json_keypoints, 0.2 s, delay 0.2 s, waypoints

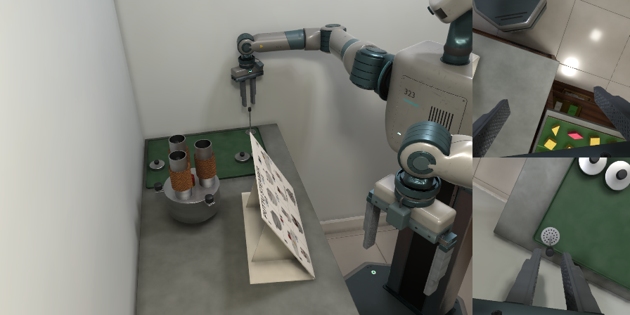R 125 -813 159, 0 0 -100, 99 -12 0, 30. L 548 250 399, 0 0 -100, 0 100 0, 128. Base. Camera 1088 548 1050, -44 -69 -58, -82 57 -5
{"right": {"points": [124.8, -813.4, 279.0, 99.4, -809.9, 159.1, 149.6, -816.1, 159.0]}, "left": {"points": [548.0, 250.0, 518.5, 547.7, 324.0, 398.6, 547.7, 176.0, 398.5]}, "base": [0.0, 0.0, 0.000]}

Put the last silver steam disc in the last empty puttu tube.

{"right": {"points": [122.8, -812.0, 269.6, 97.5, -808.7, 149.7, 147.6, -814.9, 149.5]}, "left": {"points": [547.4, 250.2, 518.8, 547.2, 324.2, 398.8, 547.3, 176.2, 398.8]}, "base": [-0.2, -0.3, 0.000]}
